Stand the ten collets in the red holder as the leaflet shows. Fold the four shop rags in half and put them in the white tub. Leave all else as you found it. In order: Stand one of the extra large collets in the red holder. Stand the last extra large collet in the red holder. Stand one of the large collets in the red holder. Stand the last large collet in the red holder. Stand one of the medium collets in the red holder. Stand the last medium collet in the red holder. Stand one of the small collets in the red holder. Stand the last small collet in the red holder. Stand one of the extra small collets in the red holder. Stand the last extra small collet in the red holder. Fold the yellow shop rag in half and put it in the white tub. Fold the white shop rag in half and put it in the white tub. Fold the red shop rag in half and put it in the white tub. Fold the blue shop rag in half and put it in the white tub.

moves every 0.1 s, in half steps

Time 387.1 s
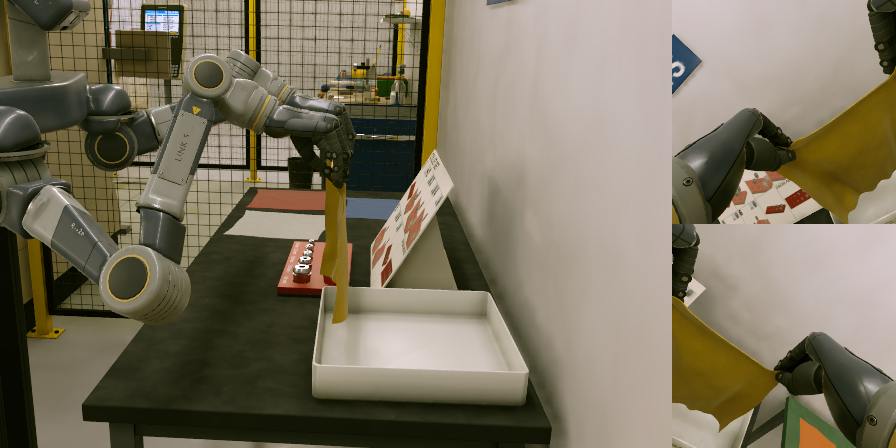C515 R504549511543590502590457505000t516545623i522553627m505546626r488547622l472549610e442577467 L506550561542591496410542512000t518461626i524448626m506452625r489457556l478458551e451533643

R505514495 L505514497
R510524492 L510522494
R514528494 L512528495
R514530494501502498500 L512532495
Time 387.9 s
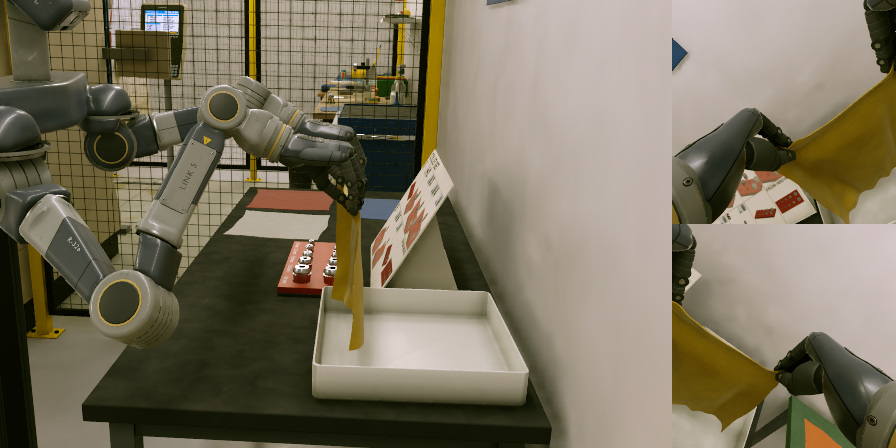C515 R511560509544590502590456504000t516545623i522553627m505546626r488547622l472549610e437586467 L512562558543590496411543511000t518461626i524448626m506452625r489457556l478458551e453540641

R520526495 L516530494e506516493
R522524496500502500500 L518528495
R524524496 L522526496499500498500
R526520497 L524524496
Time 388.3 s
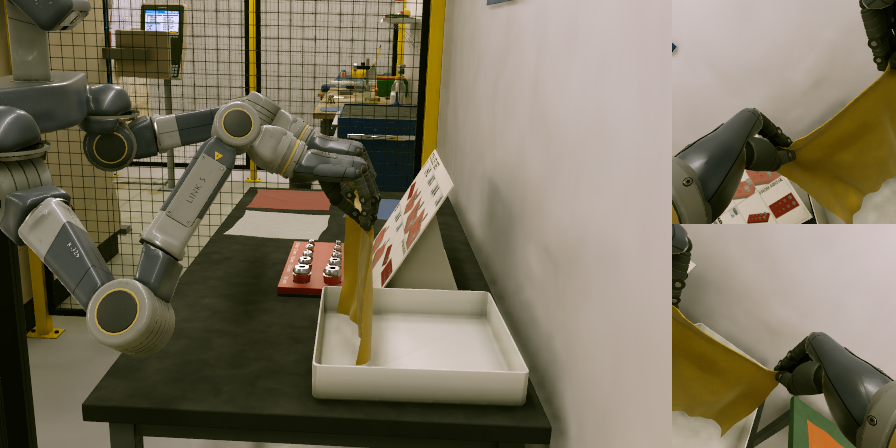C515 R516565508544590501590456504000t516545623i522553627m505546626r488547622l472549610e436589468 L517568557544590496411544511000t518461626i524448626m506452625r489457556l478458551e455543640

R528516497501500498500 L526522495
R528514497 L528520495
R527514499 L530516498
R529512500499502498500 L530514498498498499500e505506489
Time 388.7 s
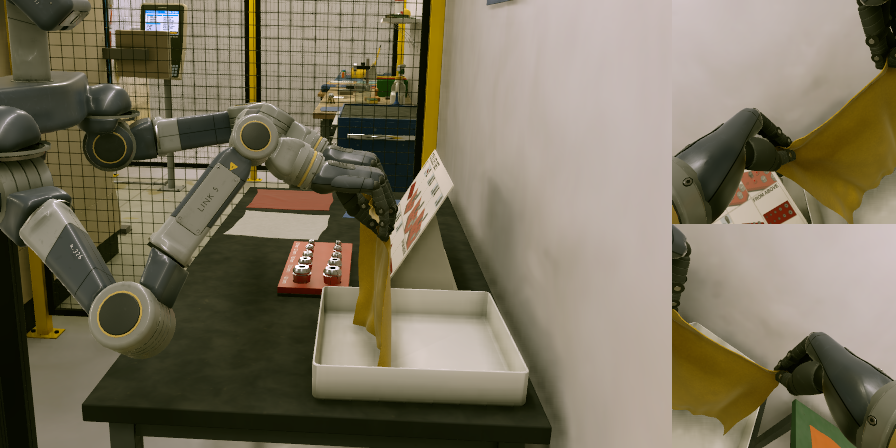C515 R522568507544590501590456504000t516545623i522553627m505546626r488547622l472549610e436590469 L522572556544590496411544511000t518461626i524448626m506452625r489457556l478458551e456547638

R532510498 L530512498
R530510498 L532510498499500498500
R529508500e506494502 L531512500
R529508500 L531512500
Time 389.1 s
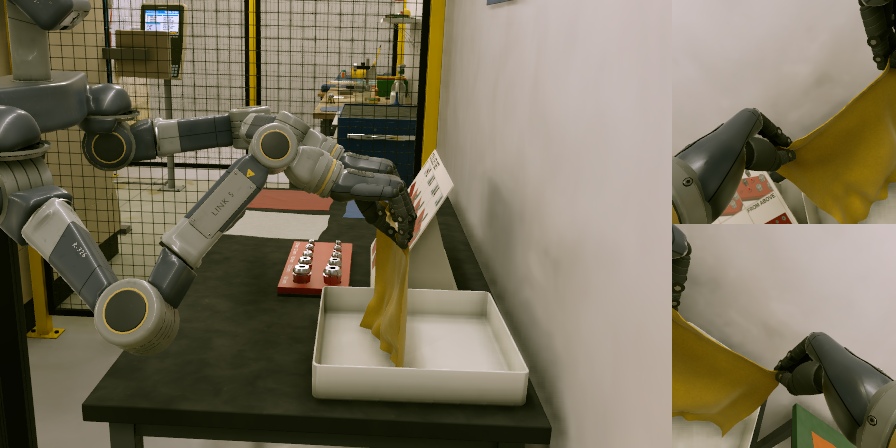C515 R530571507545589501589455503000t516545623i522553627m505546626r488547622l472549610e438590470 L531575556545589496411545510000t518461626i524448626m506452625r489457556l478458551e457548635

R530508498501502498500 L532510498
R530508498 L532510498
R529508500 L531510500e504502487
R529508500501500498500 L531510500499500498500
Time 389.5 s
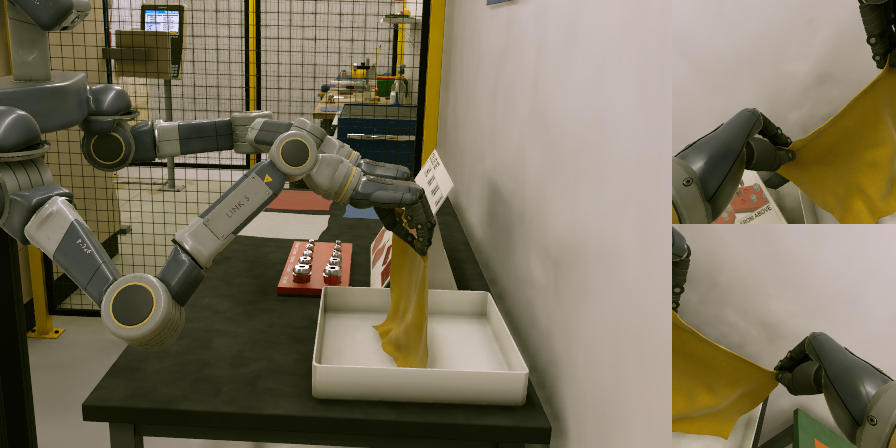C515 R537573507545589500589455503000t516545623i522553627m505546625r488547622l472549610e439589472 L538578555545589495411545510000t518461626i524448626m506452625r489457556l478458551e458550632

R528510497 L531508500
R527510499501502498500 L531510500
R529510500 L529512500501500498500
R529510500 L529512500
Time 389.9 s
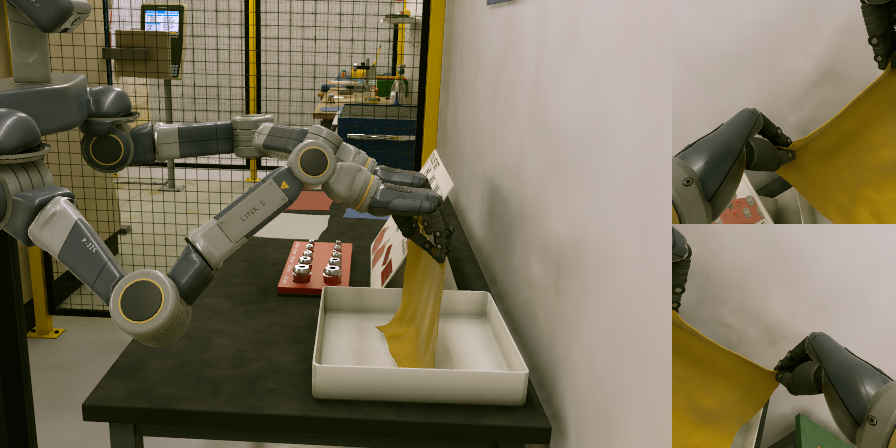C515 R543576506546589500589454502000t516545623i522553627m505546625r488547622l472549610e441588474 L545580555545589495412545510000t518461626i524448626m506452625r489457556l478458551e459552629

R527512499501500498500 L531512500
R527514499e506490508 L531514500
R528514497501502498500e506488508 L529516500499498498500
R525514499 L527516499
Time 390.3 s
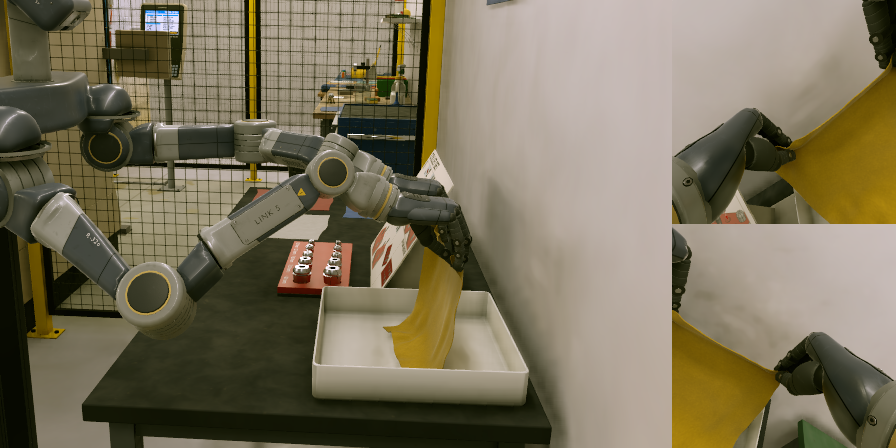C515 R551579506546589500589454501000t516545623i522553627m505546625r488547622l472549610e443586476 L553584554546589495412546509000t518461626i524448626m506452625r489457556l478458551e460554625

R525516501 L527516501
R523514500 L525516501
R519514499 L521514500
R515510500 L515510500
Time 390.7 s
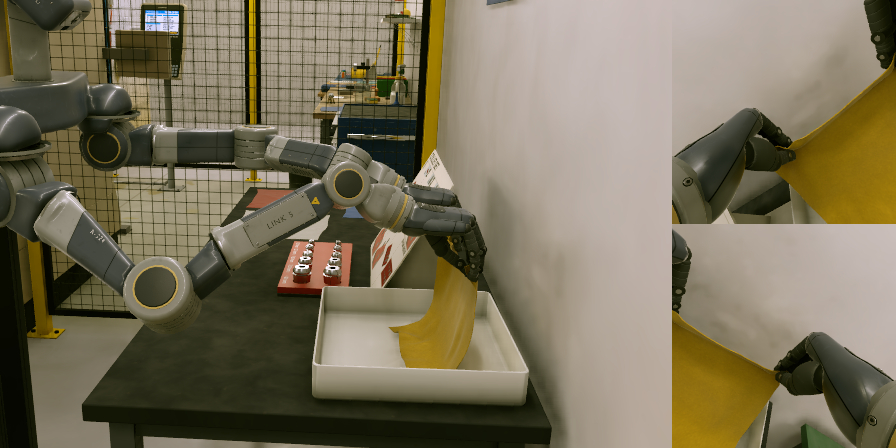C515 R557583506546589500589454501000t516545623i522553627m505546625r488547622l472549610e444585478 L559588554546589495412546509000t518461626i524448626m506452625r489457556l478458551e461556620

R510506501501502498500 L510506501
hold
R498498499501500498500 L498500501
hold
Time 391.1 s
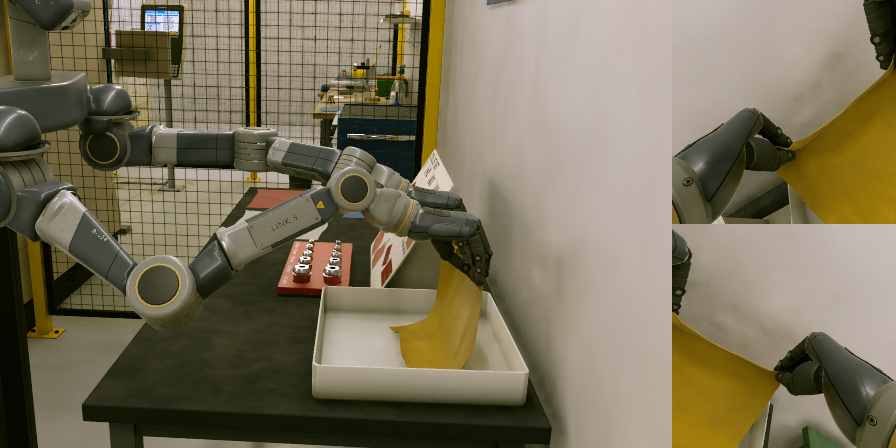C515 R559584506547588500588453501000t516545623i522553627m505546625r488547622l472549610e445585479 L561589554546588495412547509000t518461626i524448626m506452625r489457556l478458551e461557619

hold
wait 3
R500502500 L501494502
R504504501 L506490502
R508508500 L508488500
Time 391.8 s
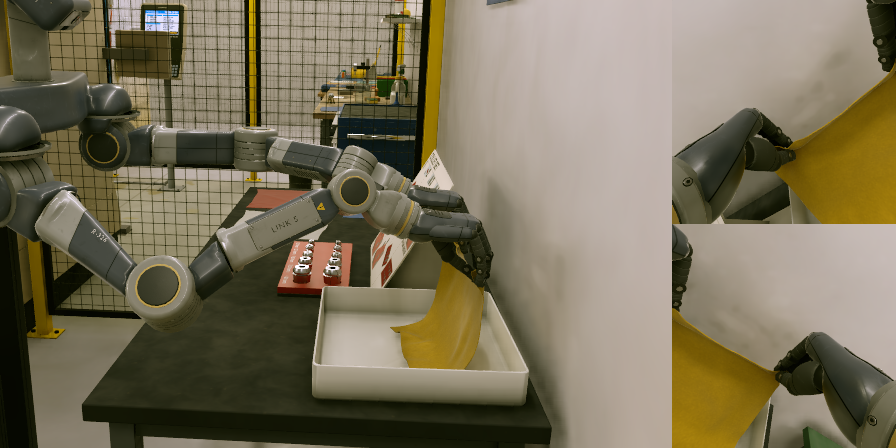C515 R559585505547588500588453501000t516545623i522553627m505546625r488547622l472549610e445585479 L561588554546588495412547509000t518461626i524448626m506452625r489457556l478458551e461557618

R510510501 L512488501501500498500
R510514501 L514494502
R508514500 L515502500
R508516500 L510510501
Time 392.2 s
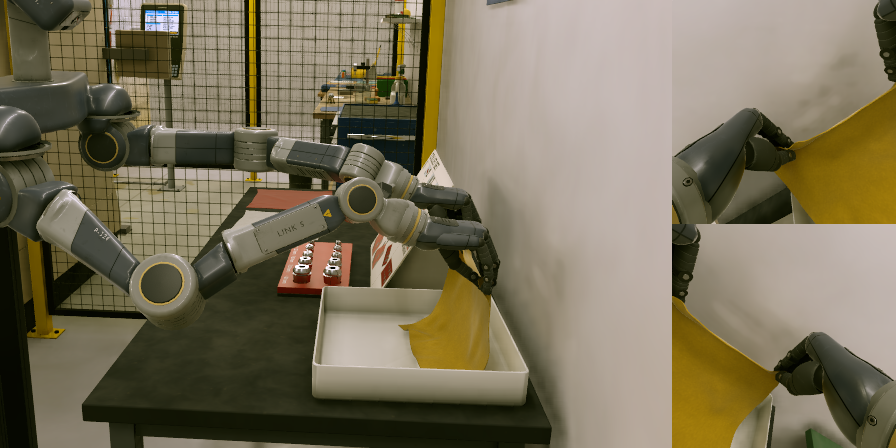C515 R562588505547588500588453501000t516545623i522553627m505546625r488547622l472549610e445584481 L565587554547588495412547509000t518461626i524448626m506452625r489457556l478458551e461557615

R508516500 L508516500
R507516498 L508518500
R507514498 L506518502
R508514500 L506516502
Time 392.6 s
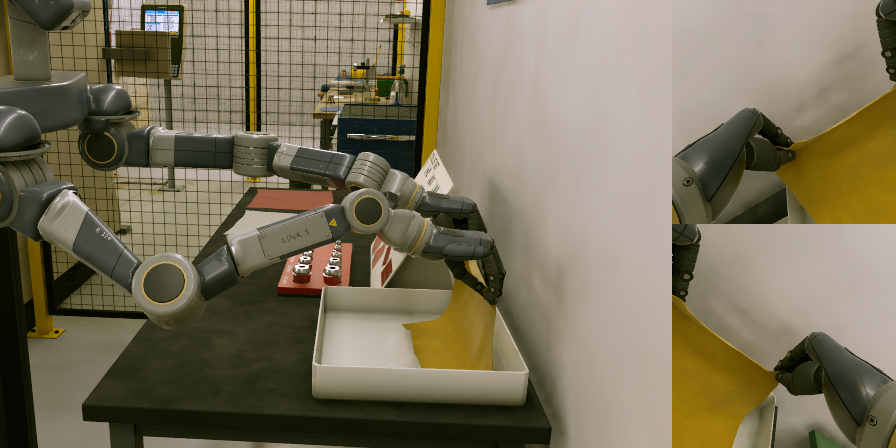C515 R564592505547588500588453501000t516545623i522553627m505546625r488547622l472549610e446585482 L568591554547588495412547509000t518461626i524448626m506452625r489457556l478458551e461559612

R508514500 L506518502
R508514500 L506518502
R508516500 L508518500
R506514500 L508518500
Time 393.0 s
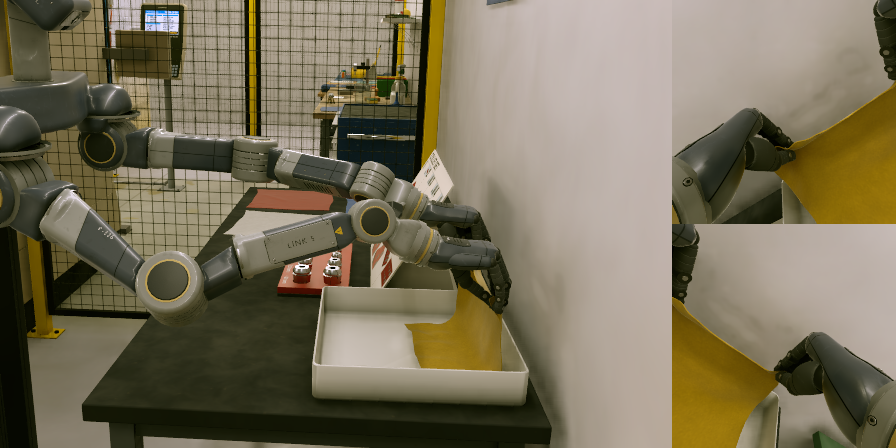C515 R567596505547588500588453501000t516545623i522553627m505546625r488547622l472549610e447584483 L570596554547588495412547509000t518461626i524448626m506452625r489457556l478458551e461561609

R507514498 L506516502
R506514500 L504516501
R506512502 L504514501
R504508501 L501510502
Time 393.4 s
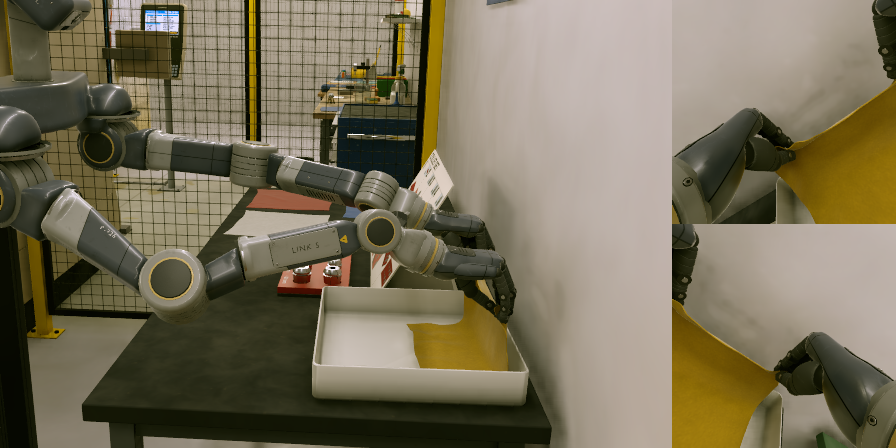C515 R569599505547588500588453501000t516545623i522553627m505546625r488547622l472549610e447584485 L572600553547588495412547509000t518461626i524448626m506452625r489457556l478458551e461563605

R502504501500502500500 L499506502
R498502499
hold
hold
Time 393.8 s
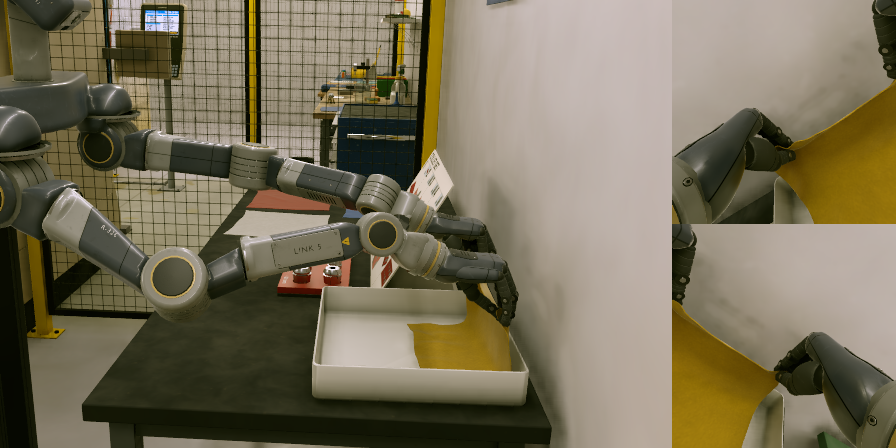C515 R570600505547588500588453500000t516545623i522553627m505546625r488547622l472549610e448584486 L573601553547588495412547509000t518461626i524448626m506452625r489457556l478458551e461563604

hold
hold
hold
L495496503
hold
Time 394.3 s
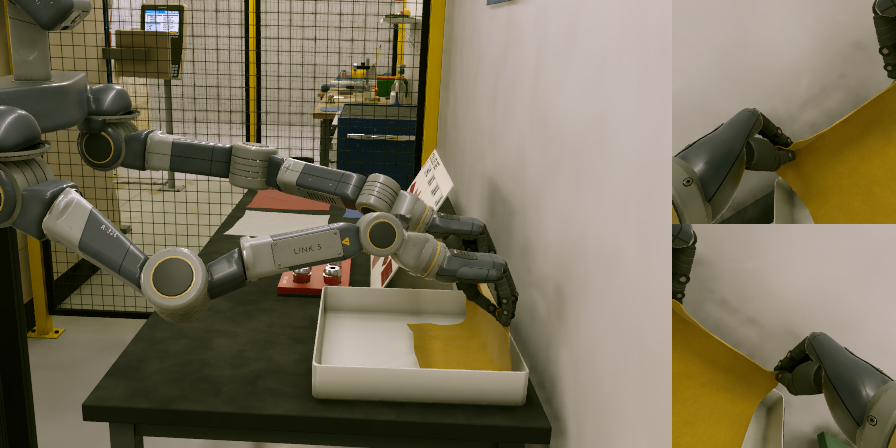C515 R570600505547588500588453500000t516545623i522553627m505546625r488547622l472549610e448584486 L573601553547588495412547509000t518461626i524448626m506452625r489457556l478458551e461563605

hold
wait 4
R494500500 L491502504500498500500
R489504501 L485506502e500498506
R484510500 L479510502501498498500e502498515
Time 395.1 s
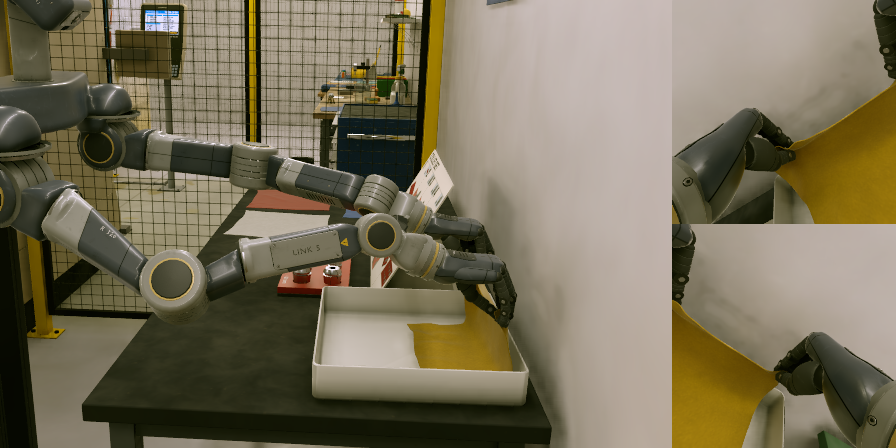C515 R569601505547588500588453500000t516545623i522553627m505546625r488547622l472549610e447585485 L572601553547588496412547508000t518461626i524448626m506452625r489457556l478458551e461563606

R479512500 L477510502
R477514500501498498500 L474514503500498500500
R479514500 L475514501500498500500
R479516500 L475514501500498500500
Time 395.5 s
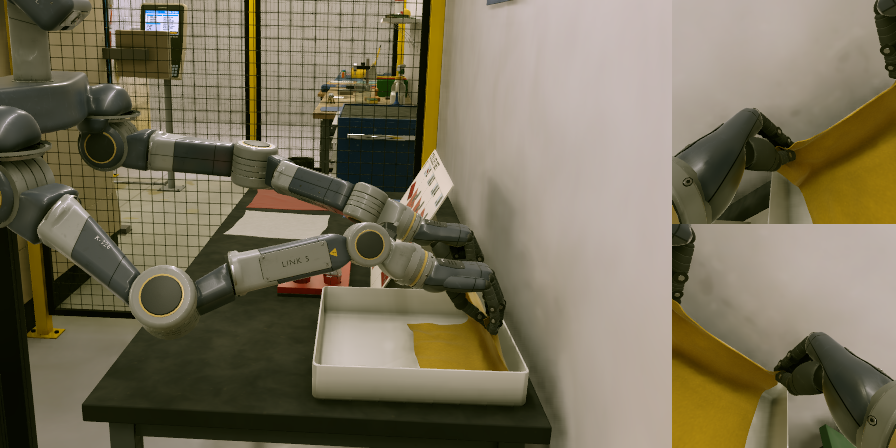C515 R565604505548588500588452501000t516545623i522553627m505546625r488547622l472549610e443590483 L567604554548588496413548507000t518461626i524448626m506452625r489457556l478458551e461564611

R479514500 L475514501500498500500
R479514500 L475514501500498500500
R479516500501500498500e488514490 L475514501501498498500
R481516501 L477514502499498498500
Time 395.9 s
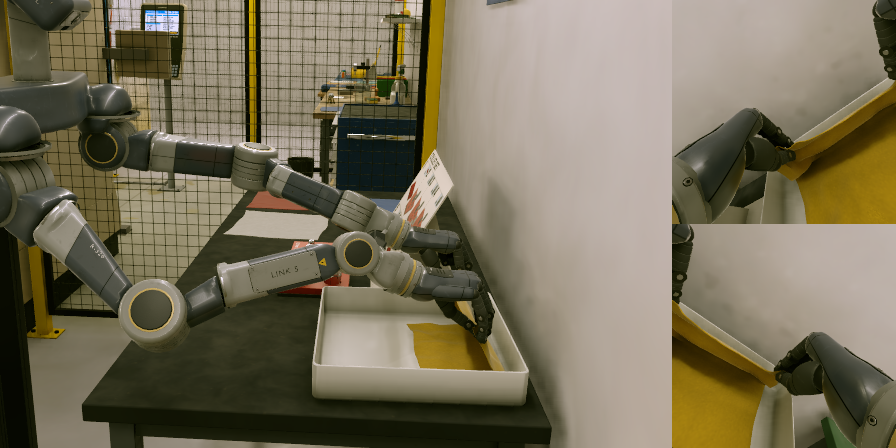C515 R561608505548588501588452501000t516545623i522553627m505546625r488547622l472549610e440595481 L562608553549587497413549506000t518461626i524448626m506452625r489457556l478458551e461566615

R481516501 L477514500498496499500
R481514501 L477516500
R481516501 L479516500500498500500
R481516501501498498500 L479516502
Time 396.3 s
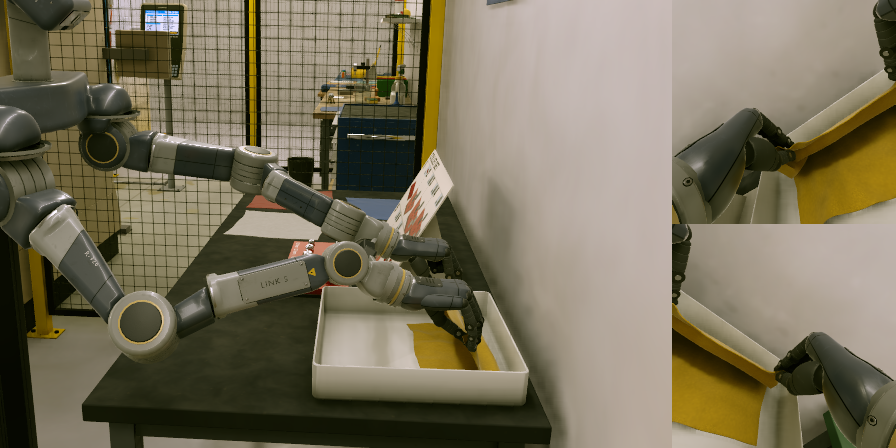C515 R557611505549587501587451501000t516545623i522553627m505546625r488547622l472549610e437599480 L558611553549587498413549504000t518461626i524448626m506452625r489457556l478458551e460568617

R481518501 L477518500501498498500e499506502
R481518501 L479518500
R481516501 L481516501500498500500
R481516501 L481518501500498500500
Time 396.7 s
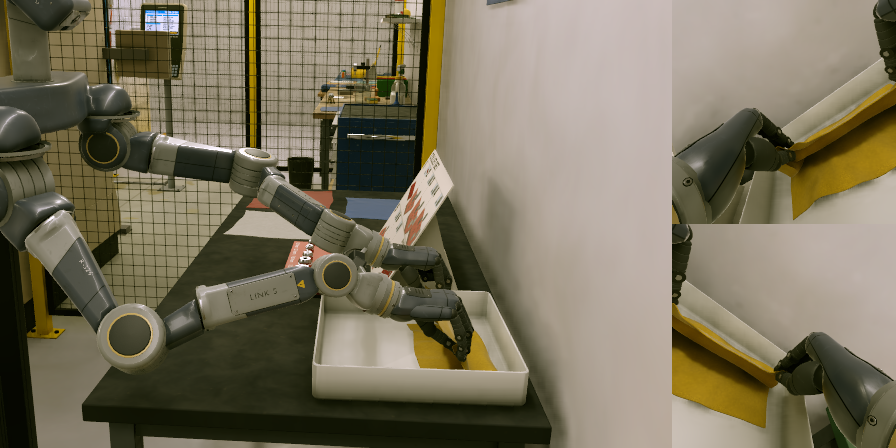C515 R553616505549587501587451501000t516545623i522553627m505546625r488547622l472549610e433603479 L554615553550587498413550503000t518461626i524448626m506452625r489457556l478458551e459570619

R484516500 L481520501500496500500
R484516500499500498500 L481518501
R485514500 L484514500
R489512501 L487510503501498498500
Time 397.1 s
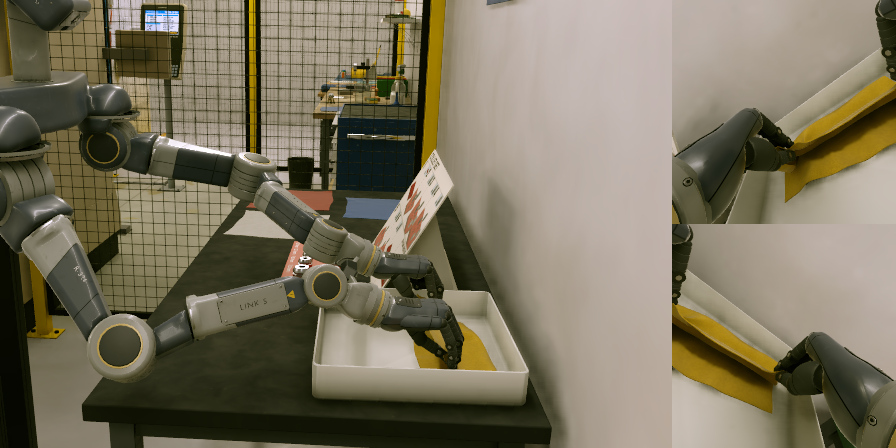C515 R550620505550587501586450502000t516545623i522553627m505546625r488547622l472549610e429607480 L550619553550587499413550501000t518461626i524448626m506452625r489457556l478458551e459573619

R491506502 L489508501
R494502500
L498500501
hold
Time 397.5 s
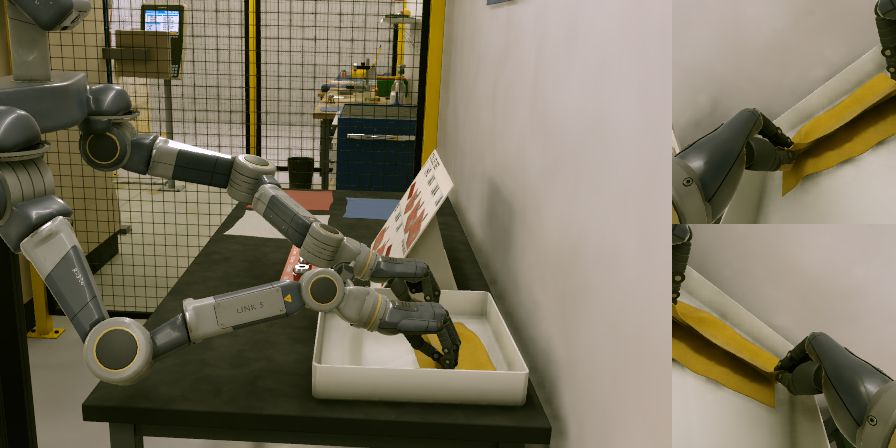C515 R550621505550587501586450502000t516545623i522553627m505546625r488547622l472549610e428607480 L549621553550586500414550501000t518461626i524448626m506452625r489457556l478458551e458574620

hold
hold
hold
L500498500
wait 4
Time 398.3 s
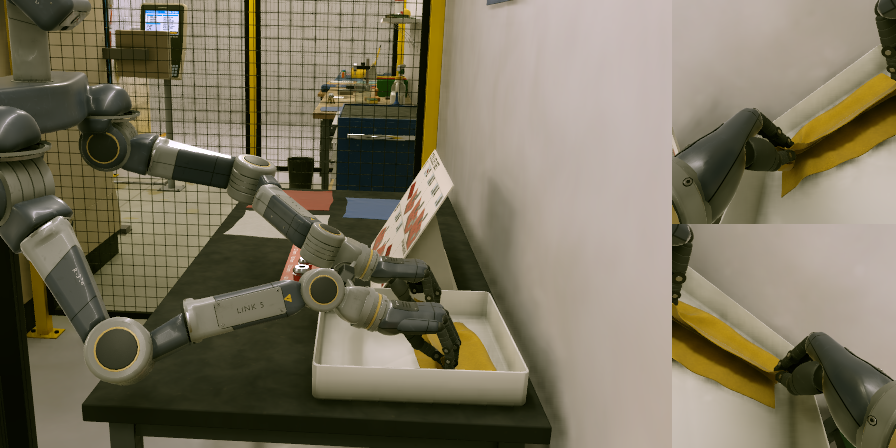C515 R550621504550587501587450502000t516545623i522553627m505546625r488547622l472549610e428607480 L549621553550586500414550500000t518461626i524448626m506452625r489457556l478458551e459574619

R491502502501498498500 L491504502501500498500
R485508502502498494500 L485508502501498496500
R481510501502498494500 L483510502500496494500
R481510501500498494500 L484508500500498494500
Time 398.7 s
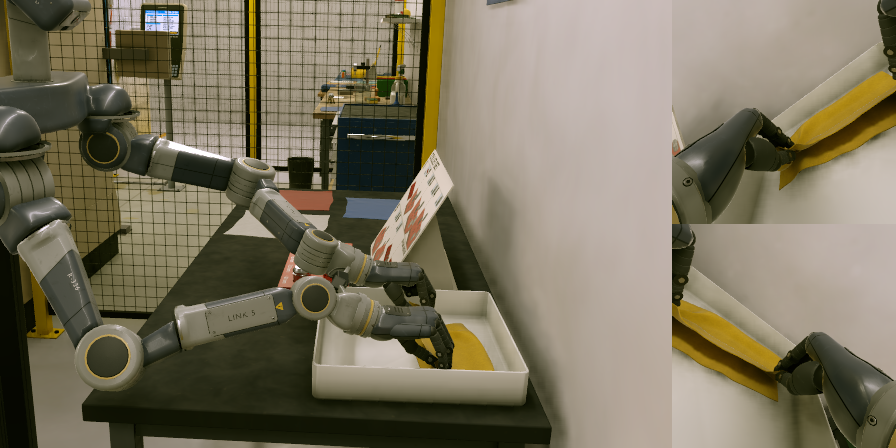C515 R547622505553585502585447503000t516545623i522553627m505546625r488547622l472549610e425610480 L547623553553585501415553499000t518461626i524448626m506452625r489457556l478458551e458575620

R484510500500498494500 L485508500500498494500
R485508500502500494500 L487508501500498494500
R489504501501500496500 L490506499
hold
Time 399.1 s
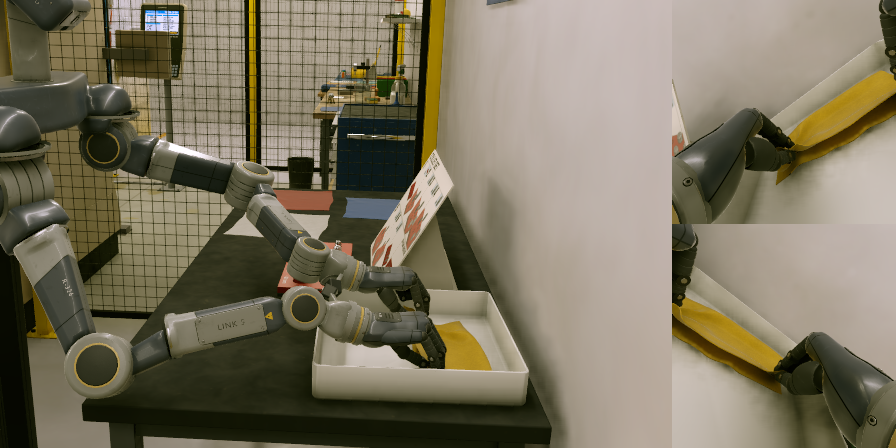C515 R545624505556583503583444503000t516545623i522553626m505546625r488547622l472549610e421613480 L545624553556583501417556498000t518461626i524448626m506452625r489457556l478458551e457578620

Rt504531483i496476489m500491494 L498498501
Rt504530483
Rt503526487i497479491m500493495 Lt499481493
Rt501517492i497487494m498497497r499505500l499502500 Lt498488495i499506497m500500498r500501501l501501501
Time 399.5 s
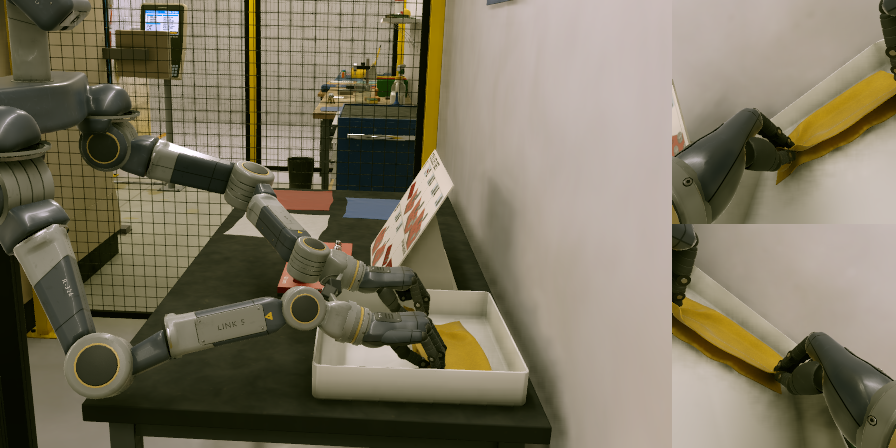C515 R545624505556583503583444503000t516545623i522553626m507547625r488547622l472549610e421613480 L545624553556583501417556499000t518461626i524448626m506452625r489457556l478458551e457578620

Rt499498498i498503499m498509499r499514501l499511501 Lt498501498i501493501m500490500r500501504l501502505
Rt499485501i499510499m498517500r500516500l499516500 Lt497509499i500488500m500483501r500501506
Rt500482501i499513499m499514500r501510500l500513500 Lt497510499i500484500m500484501r500501504
Rt499482502i500510499m499515501r501507499l501505499 Li499488498
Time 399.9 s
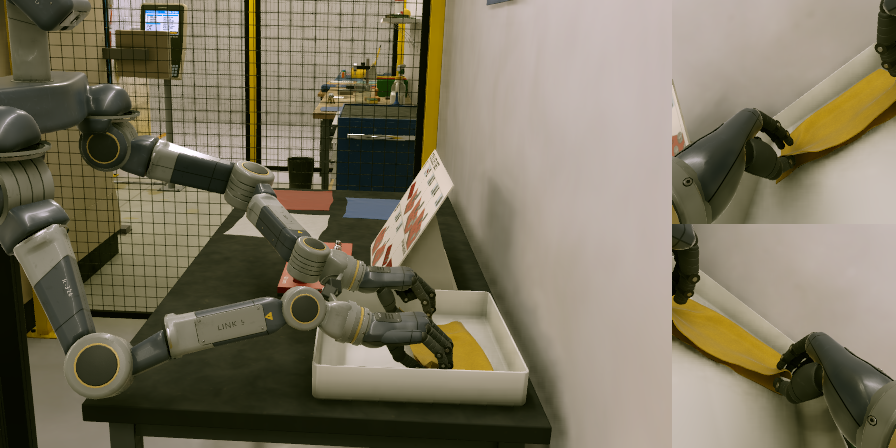C515 R545624505556583503583444503017t515531624i521565626m504561625r488562622l472564610e421613480 L545624553556583501417556499018t515470624i524437626m506436625r490459562l479460556e457578620

Rt500493501i500504500m500506501l501505499 Lt500504500i500494499m500497500r500500502l500500502
Rt500499501i500499500 Li500499500
Rt500502500m500499500 Lr500500502
Lr500500502l500500502
hold
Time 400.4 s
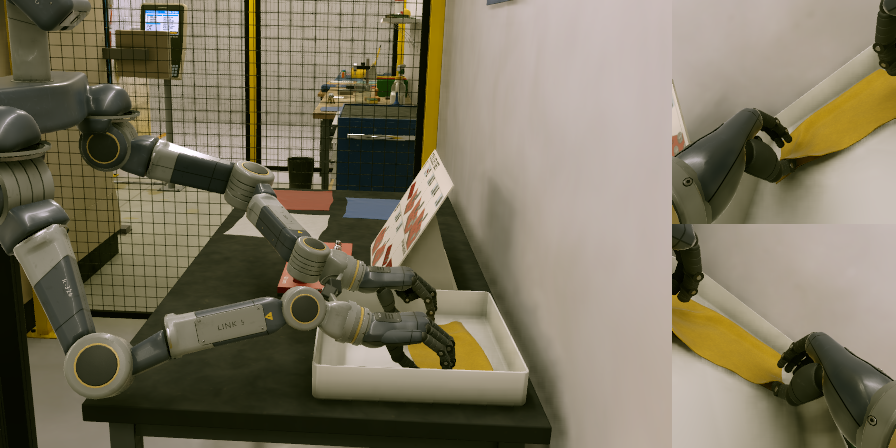C515 R545624505556583503583444503022t515528624i521565626m504566625r488565621l473568609e421613480 L545624553556583501417556499023t515472624i524434626m506434625r490459564l478460558e457578620

hold
Lr500501501l501501501
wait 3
R491498502 L491498502e502494499
R483498502 L483498502
